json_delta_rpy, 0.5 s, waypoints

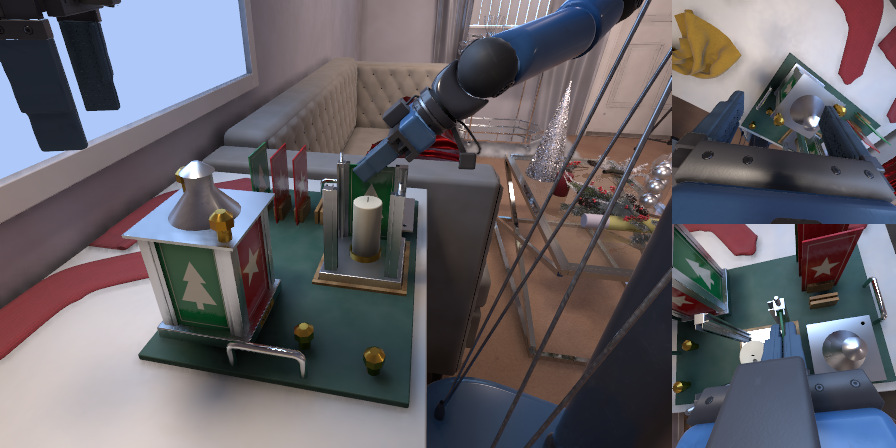R 361 -169 937, 69 -18 -70, -25 -97 0, 6. L 630 73 1097, 3 -2 -100, 18 -98 3, 94. Base. Camera 439 402 1179, -5 -86 -51, -100 6 0

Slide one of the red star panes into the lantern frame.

{"right": {"position": {"x": -2.0, "y": 0.1, "z": 4.0}, "rotation": {"roll": -0.1, "pitch": 0.2, "yaw": 0.0}, "grip": 0.22}, "left": {"position": {"x": 0.4, "y": 0.6, "z": -0.9}, "rotation": {"roll": 0.1, "pitch": -0.1, "yaw": 0.0}}, "base": {"forward": 0.3, "left": -0.1, "turn_left": 0.0}}
